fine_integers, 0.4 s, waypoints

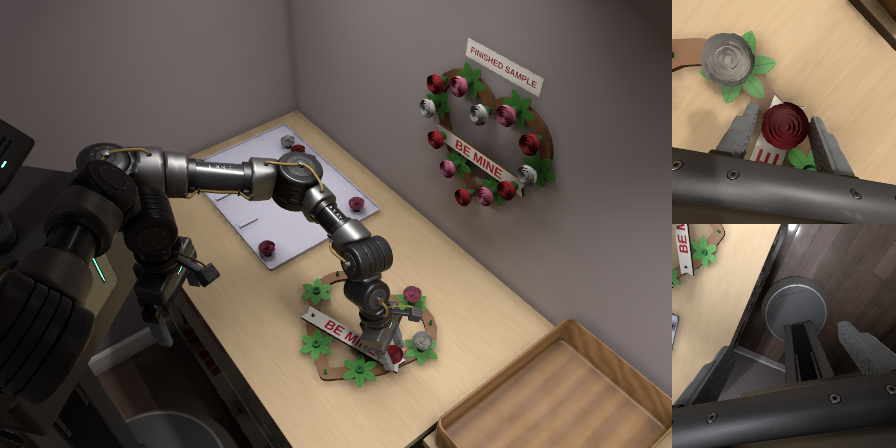R 317 21 418, 0 0 -100, 0 -100 0, 110. L 659 232 48, 33 -7 -94, -22 -98 0, 54. Base. Camera 700 -454 1190, -16 67 -72, 98 22 -2
31721,2145,41807,31414,-11,-18,11000,65924,23158,4782,30404,-3427,5342,5396,0,0,0

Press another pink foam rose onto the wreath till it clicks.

31646,2038,41798,31419,-11,0,11000,64202,25862,8758,30375,-3299,5289,5483,-1,1,1
